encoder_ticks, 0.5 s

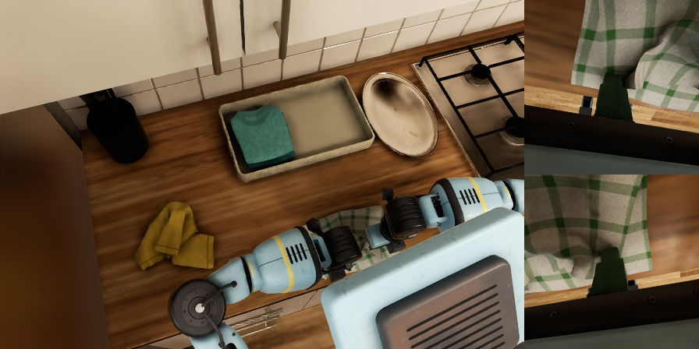R joints 135 30 -98 115 101 -84 84, 430 -94 928, 0 0 -100, -1 -100 0, 0. L joints 139 24 -103 116 -76 79 -91, 410 61 924, 0 1 -100, 0 -100 -1, 0. Torso joints 362. Base. Camera 253 279 1944, 40 -13 -91, -29 -96 1
3579,2393,929,3358,3195,1092,3001,0,3627,2321,879,3365,1178,2944,1009,0,362,0,0,2048

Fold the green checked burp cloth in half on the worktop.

3576,2426,927,3386,3188,1092,2997,0,3623,2320,875,3365,1173,2941,1009,0,362,0,0,2048
